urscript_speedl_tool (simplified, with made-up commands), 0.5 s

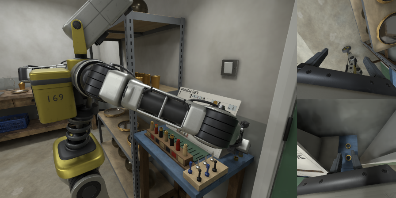R 413 436 611, 49 74 45, 68 0 -74, 28. L -454 338 1020, 0 100 0, 100 0 -8, 110. Base. Camera 482, 0 28 96, 100 2 0

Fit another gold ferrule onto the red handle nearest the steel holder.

right: speedl(in_tool([-0.041, 0.002, 0.045, 0.00, 0.00, 0.00]), a=5)
right: rq_move(191)
left: speedl(in_tool([0.000, 0.000, 0.000, 0.00, 0.00, 0.00]), a=5)
left: rq_move(0)
set_base([0.000, 0.000, 0.000])
